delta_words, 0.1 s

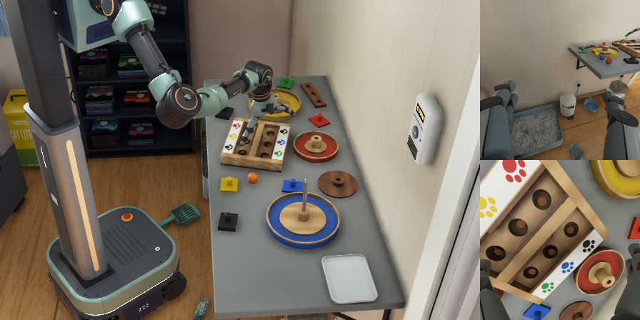R 95 1144 1569, 18 98 13, 79 -22 57, 126, tips 0 -102 125, 12 99 131, -12 100 130. L -333 1075 2238, 93 34 -17, -21 8 -98, 126, tips 0 75 145, 12 -74 147, -12 -74 147. Base. Camera 1213, 0 63 78, 100 0 0

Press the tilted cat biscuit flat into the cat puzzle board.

R down 9 away 1t500499500i500503497m500502498 L right 0 tipaway 0 B500500500
